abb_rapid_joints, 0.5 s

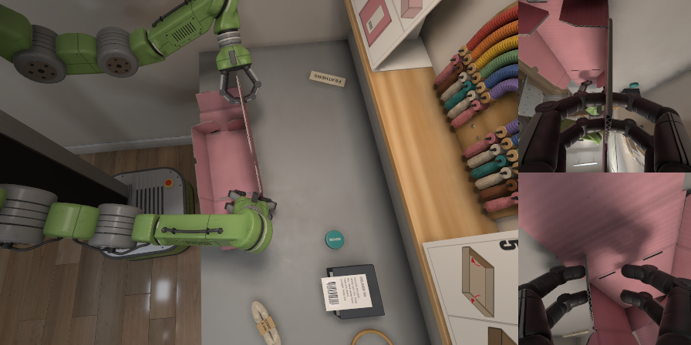R joints 11 20 21 64 80 -136 -108, 578 -174 32, 2 47 -88, -92 36 17, 41, tips 18 -29 131, 18 28 131, -18 28 131, -18 -28 131. L joints 7 11 53 47 101 -132 -121, 596 69 185, 8 -77 -64, 100 5 7, 0, tips 19 9 130, 18 -5 130, -18 -5 130, -18 9 130. Torso joints 648. Base. Camera 595 -368 799, 3 35 -94, 99 -14 -2
T_ROB_R: MoveAbsJ [10.9,20.0,20.9,63.8,80.2,-135.8,-108.2], vmax, fine, tool0;
T_ROB_R: g_MoveTo 40.6;
T_ROB_R: Set_thumb [18.5,-29.1,131.0];
T_ROB_R: Set_index [18.4,27.6,130.6];
T_ROB_R: Set_middle [-18.4,27.6,130.7];
T_ROB_R: Set_ring [-18.4,-28.2,130.7];
T_ROB_L: MoveAbsJ [7.4,11.3,52.9,47.2,100.9,-131.8,-121.0], vmax, fine, tool0;
T_ROB_L: g_MoveTo 0.0;
T_ROB_L: Set_thumb [19.0,9.1,130.0];
T_ROB_L: Set_index [18.4,-4.9,129.6];
T_ROB_L: Set_middle [-18.4,-5.2,129.8];
T_ROB_L: Set_ring [-18.4,9.3,129.5];
Set_torso [648.0];
Set_base [0.0,0.0,0.0];

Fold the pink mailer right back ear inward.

T_ROB_R: MoveAbsJ [4.7,7.9,28.9,73.2,70.4,-129.9,-78.0], vmax, fine, tool0;
T_ROB_R: g_MoveTo 39.3;
T_ROB_R: Set_thumb [18.5,-28.6,130.3];
T_ROB_R: Set_index [18.4,28.2,130.1];
T_ROB_R: Set_middle [-18.4,28.4,130.4];
T_ROB_R: Set_ring [-18.4,-27.6,131.0];
T_ROB_L: MoveAbsJ [7.3,11.3,52.6,47.0,100.5,-131.5,-120.8], vmax, fine, tool0;
T_ROB_L: Set_thumb [18.7,-4.3,120.5];
T_ROB_L: Set_index [18.4,14.8,114.1];
T_ROB_L: Set_middle [-18.4,15.8,113.8];
T_ROB_L: Set_ring [-18.4,-10.6,117.3];
Set_base [0.1,0.0,0.0];
